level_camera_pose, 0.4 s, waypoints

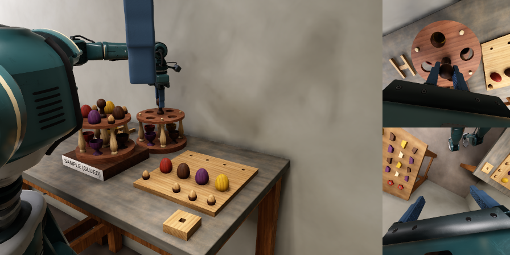R -47 36 308, 0 100 0, -13 0 99, 110. L -127 317 1206, 0 100 0, 38 0 -92, 30. Base. Camera 492, 0 33 94, 100 1 0
R488509327500600500487500599110 L468579552500600500538500408030 B500500500

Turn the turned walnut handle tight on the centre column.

L468579552500600500455500411022
